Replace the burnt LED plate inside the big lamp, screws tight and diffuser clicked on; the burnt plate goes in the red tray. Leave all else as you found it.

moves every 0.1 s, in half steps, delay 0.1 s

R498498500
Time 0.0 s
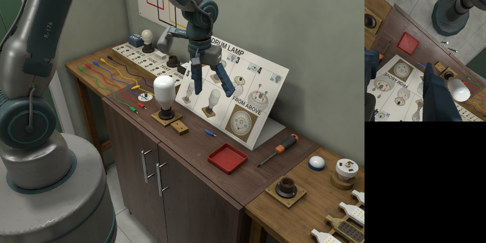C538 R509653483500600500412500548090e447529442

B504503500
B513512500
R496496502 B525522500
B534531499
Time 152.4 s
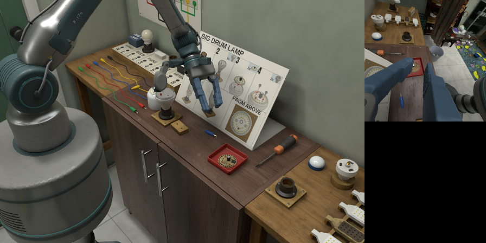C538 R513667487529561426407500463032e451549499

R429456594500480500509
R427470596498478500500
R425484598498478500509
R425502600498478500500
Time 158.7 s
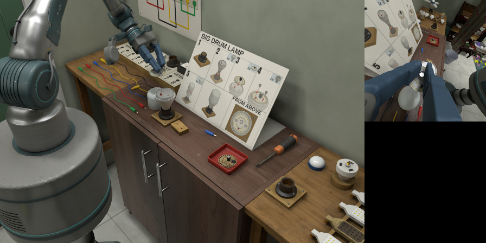C538 R476665540555559441426500432010e420555523

R521528435498520500500
R515554449498516500500
R510558466498510500500
R505542482500506498500
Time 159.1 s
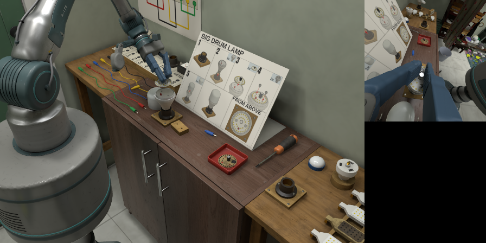C538 R480671529546559433418499442010e427556521

R500522492
R498508496
hold
hold
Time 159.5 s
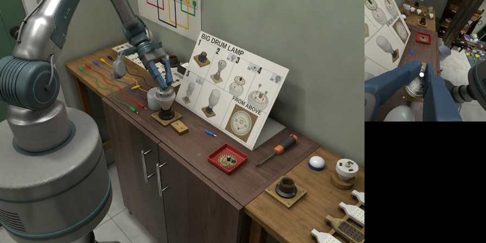C538 R481676527546558433417500444010e430560523

hold
hold
hold
R498496500
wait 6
R498500498500502498500
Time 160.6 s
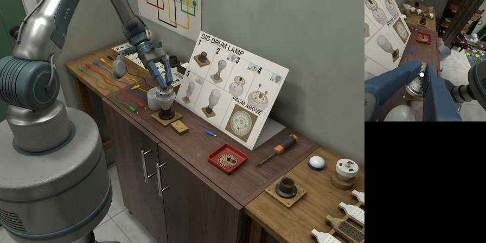C538 R481676528546558433417500444010e430560523

R498502496502506496500
R496504496502508494500
R498506496
R498508498
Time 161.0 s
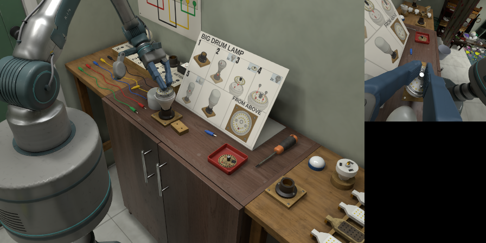C538 R480677527545558432415503447010e430561524

R500508498
R500506498
R500506498
R498508498
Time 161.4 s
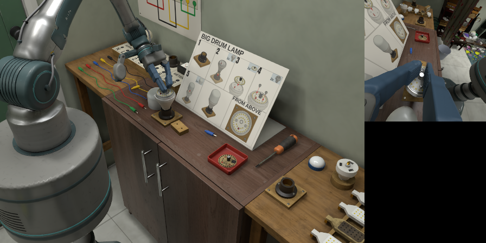C538 R480679527545558432415503447010e430562525

R498508498
R498508498
R498510498
R500498498
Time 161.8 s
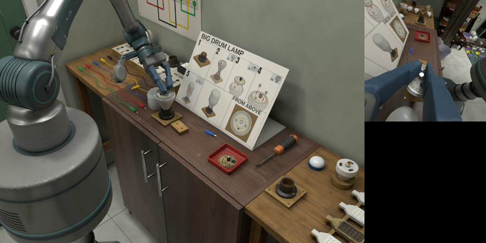C538 R480680527545558432415503447010e431564525

R498498498
hold
hold
hold
hold
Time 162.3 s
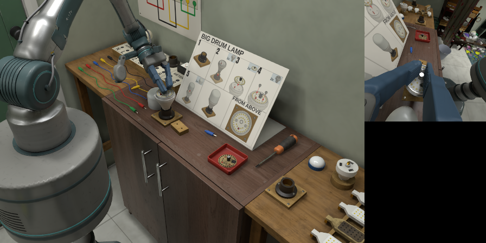C538 R480680527545558432415503447010e431564525

hold
R498496496500500500510
hold
hold
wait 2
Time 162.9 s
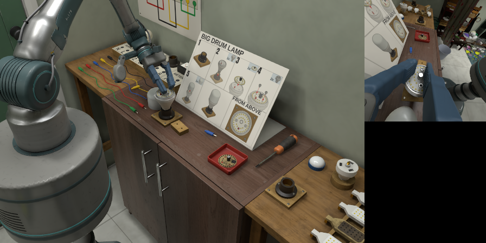C538 R480680527545558432415503447020e431563525

R498496498
R496494496
R496488496
R498482496502502500500
R502472492506508496500
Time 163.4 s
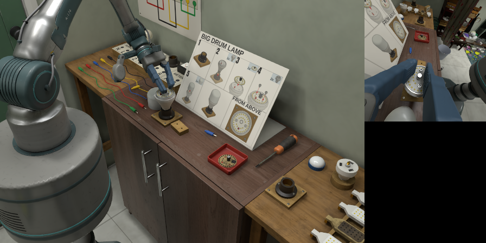C538 R480679527545558432415503447020e430562525

R507464482510516493500
R514462469519530489500
R520464457527544483500
R527472451531556480500
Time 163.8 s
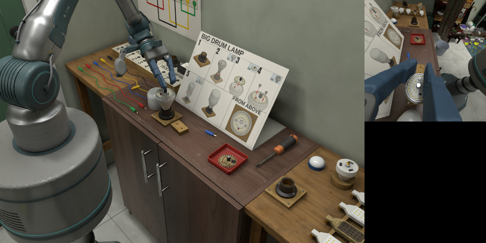C538 R482672523537562431408513462020e432556519

R531480448533562476500
R533486448531564476500
R535488450531564476500
R534490454529566475500
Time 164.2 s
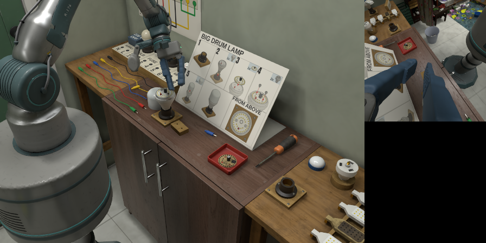C538 R489669512518574435406532510020e440549508

R536492454525566473503
R536496456523566475500
R538496458523568475505
R540498458521568475500
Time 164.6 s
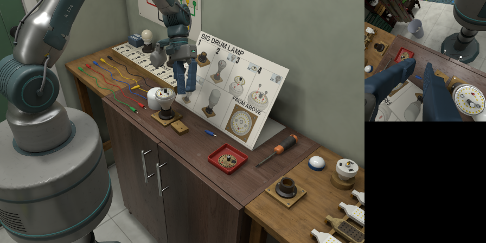C538 R497668503503583445430541559025e447545496

R540498458519568475500
R540500460517568477500
R542502460517570477505
R544504460517570477500
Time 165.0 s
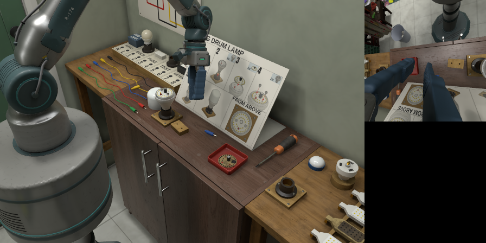C538 R506668494493591459476539589029e454543486

R546504460515570479500
R546506462515572479500
R548510462513572481504
R550510463513572481500
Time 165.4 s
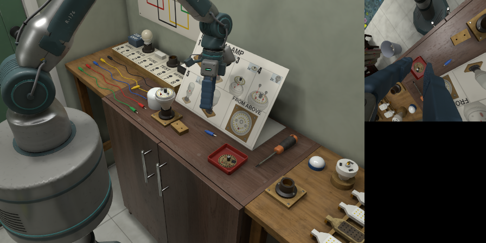C538 R516670486489596475530527591034e460543476

R552512463513572483500
R554514463513572483500
R556516463511572485504
R556516463511574485500
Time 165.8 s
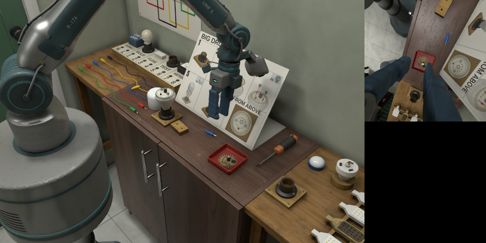C538 R528673479491599489575514564038e466545467

R558520465513574487500
R562522465513574487500
R562524463513572489503
R564524465513572489500
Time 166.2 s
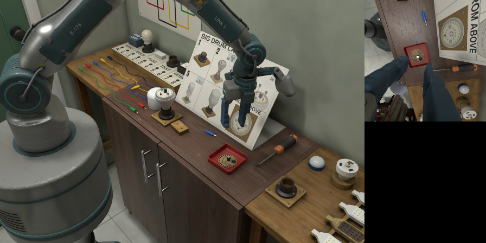C538 R541678472497600502599503516041e472550460

R566528465515572489500
R570532466515574489500
R572536466514574491500
R573538474516570491500
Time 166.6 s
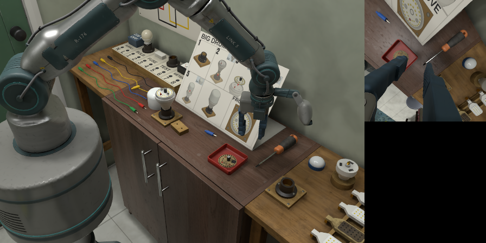C538 R556685464507599511593498463041e479557453

R577540484514564491500
R576538502512550493500
R575532524508536494500
R572524548504518496500
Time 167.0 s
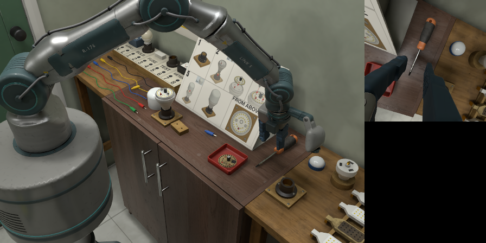C538 R572694463517597516569500428041e486569449

R565516563502506496500
R557510565
R547506556
R534504542
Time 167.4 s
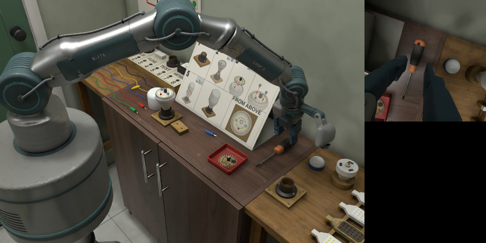C538 R586697475519597517564501424041e492584455

R521502525
R507498510
R500496504
hold
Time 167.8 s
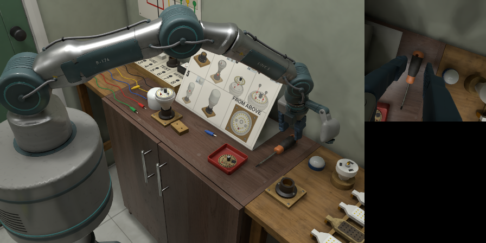C538 R590698479519597517565500424041e494591458

R496496500500500500500
hold
hold
hold
hold
hold
R496496500
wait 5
R496508502500502500500
R494520504500504500497
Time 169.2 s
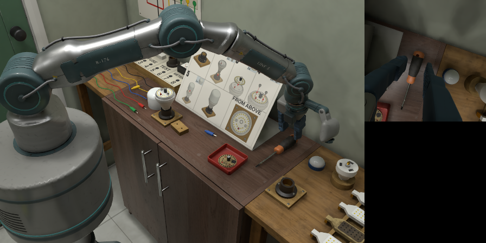C538 R590698480519597517565500424041e494591458

R492536506500506500500
R492542504
R494544502500502498500
R498536500500502498500
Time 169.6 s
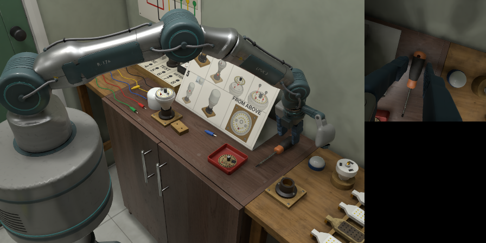C538 R589705481519597516562500422038e495595459

R496524498
R496514498
hold
R496500502
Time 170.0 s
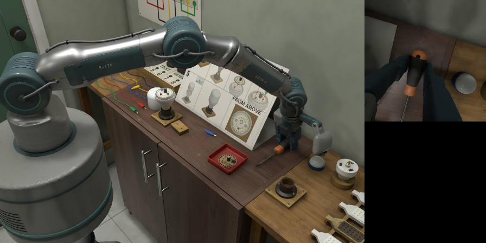C538 R589712481520597516562500421038e496599460

hold
R496496500500500500491
hold
hold
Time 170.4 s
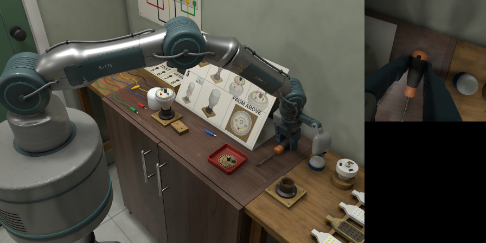C538 R589712481520597516562500421038e496599460

hold
hold
R498496500500500500495
hold
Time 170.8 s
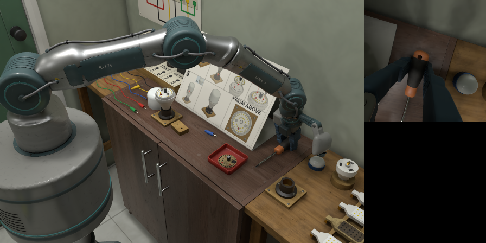C538 R589712481520597516562500421032e496599460

hold
R496496500
R496492500
R496486500
R496472498
